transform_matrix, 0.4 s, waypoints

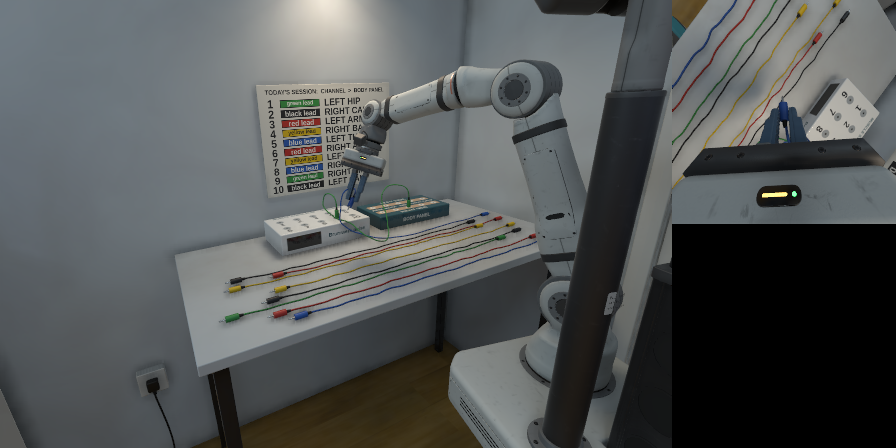R 503 308 183, -8 36 -93, 54 80 27, 13. Base. Camera -399 573 427, 92 -22 -32, -24 -97 -4
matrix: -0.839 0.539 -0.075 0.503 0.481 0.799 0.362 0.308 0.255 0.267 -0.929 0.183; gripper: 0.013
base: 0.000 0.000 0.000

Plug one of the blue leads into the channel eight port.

matrix: -0.951 0.243 0.193 0.564 0.284 0.933 0.222 0.336 -0.126 0.266 -0.956 0.207; gripper: 0.000
base: 0.000 0.000 -0.001
